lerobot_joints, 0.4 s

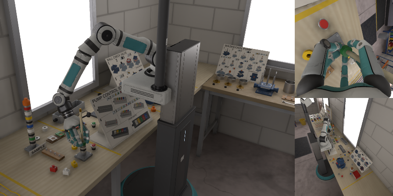R joints -58 58 91 40 55 -73, 216 498 866, -57 7 -82, -13 98 17, 30, tips 0 -22 145, 27 -7 150, 12 23 148, -9 18 146, -18 -5 144. Torso joints 778. Base. Camera -692 1415 1744, 45 -78 -43, -86 -51 4
{"j1.pos": -58.0, "j2.pos": 57.9, "j3.pos": 90.9, "j4.pos": 39.7, "j5.pos": 54.6, "j6.pos": -72.8, "grip.pos": 19, "thumb_x.pos": 0.0, "thumb_y.pos": -21.7, "thumb_z.pos": 145.3, "index_x.pos": 26.9, "index_y.pos": -7.4, "index_z.pos": 149.6, "middle_x.pos": 11.8, "middle_y.pos": 23.2, "middle_z.pos": 148.4, "ring_x.pos": -9.4, "ring_y.pos": 18.4, "ring_z.pos": 145.8, "little_x.pos": -18.3, "little_y.pos": -4.9, "little_z.pos": 144.5, "t1.pos": 778.0, "forward.pos": 0.0, "left.pos": 0.0, "turn_left.pos": 0.0}

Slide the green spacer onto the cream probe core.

{"j1.pos": -57.9, "j2.pos": 57.9, "j3.pos": 90.8, "j4.pos": 39.5, "j5.pos": 54.7, "j6.pos": -72.7, "grip.pos": 30, "thumb_x.pos": 0.0, "thumb_y.pos": -29.7, "thumb_z.pos": 145.9, "index_x.pos": 33.3, "index_y.pos": -10.7, "index_z.pos": 146.8, "middle_x.pos": 19.6, "middle_y.pos": 27.6, "middle_z.pos": 146.0, "ring_x.pos": -17.8, "ring_y.pos": 25.6, "ring_z.pos": 145.9, "little_x.pos": -31.0, "little_y.pos": -9.6, "little_z.pos": 145.9, "t1.pos": 778.0, "forward.pos": -0.1, "left.pos": 0.0, "turn_left.pos": 0.0}
